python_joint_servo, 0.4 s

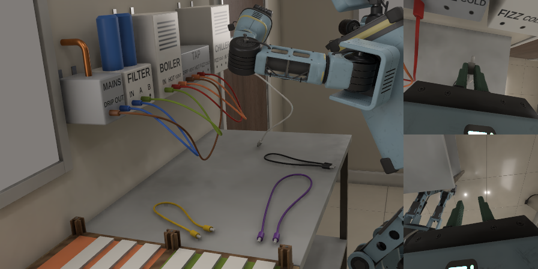R joints 129 76 -88 129 -79 98 -152, 370 -340 230, 0 1 -100, 44 -90 -1, 35. L joints 128 35 -76 102 76 -102 77, 562 172 340, 45 10 -89, 23 -97 1, 15. Torso joints 409. Base. Camera -552 1588 613, 66 -70 -28, -74 -67 -7
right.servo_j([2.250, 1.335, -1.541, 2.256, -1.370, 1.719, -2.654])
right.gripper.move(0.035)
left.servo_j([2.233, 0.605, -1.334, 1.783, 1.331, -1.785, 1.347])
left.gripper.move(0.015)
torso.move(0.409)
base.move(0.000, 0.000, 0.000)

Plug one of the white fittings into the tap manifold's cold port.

right.servo_j([2.251, 1.336, -1.541, 2.257, -1.369, 1.719, -2.654])
left.servo_j([2.251, 0.554, -1.381, 1.551, 1.278, -1.746, 1.260])
left.gripper.move(0.000)
